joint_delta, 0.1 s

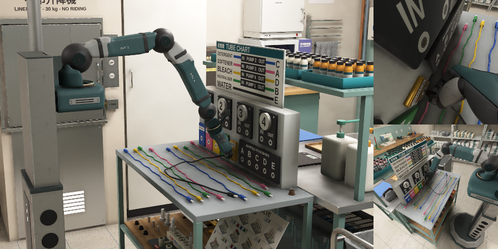R joints 4 74 79 4 101, 705 -12 55, 46 56 -69, 4 -79 -61, 2, tips 16 34 124, 16 59 125, 6 45 62. Torso joints 880. Camera -389 -2023 707, 40 89 -22, 91 -41 0

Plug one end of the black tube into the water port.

R500496511491506503t500497500i500503500m500500500
